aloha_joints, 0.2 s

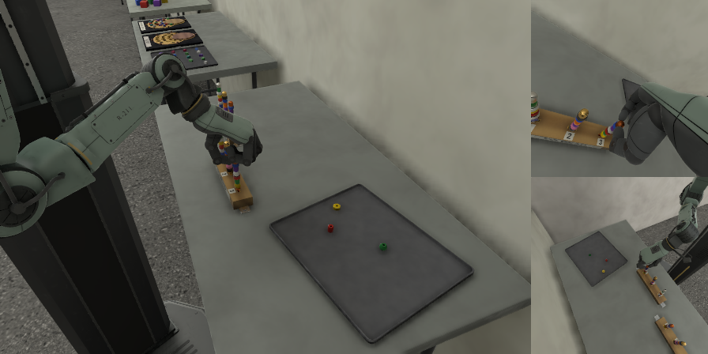R joints -105 -18 122 -30 -84 54, 80 346 105, 0 -1 -100, 66 75 -1, 5, tips 22 38 129, 24 74 130, 8 52 89, -13 48 79. Torso joints 772. Base. Camera 635 -65 594, -59 53 -61, 69 73 -3
[-1.839, -0.307, 2.130, -0.529, -1.461, 0.947, 0.05, 0.022, 0.038, 0.129, 0.024, 0.074, 0.130, 0.008, 0.052, 0.089, -0.013, 0.048, 0.079, 0.772, 0.000, 0.000, 0.000]

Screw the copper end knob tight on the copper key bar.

[-1.738, -0.361, 2.166, -0.384, -1.281, 0.650, 0.04, 0.022, 0.039, 0.129, 0.024, 0.074, 0.131, 0.008, 0.052, 0.089, -0.013, 0.048, 0.079, 0.772, 0.000, 0.000, 0.000]
